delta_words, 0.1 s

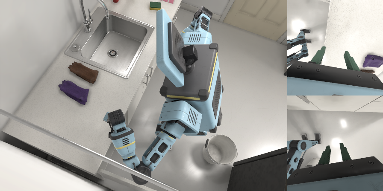R 363 1515 1024, -2 100 0, 14 1 99, 30. L -94 1185 380, -15 97 18, -90 -21 38, 61. Base. Camera 2173, 7 90 43, 100 -7 0

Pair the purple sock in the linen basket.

R right 0 L left 26 up 4 away 26 tipnear 1 tipleft 1 B500500500
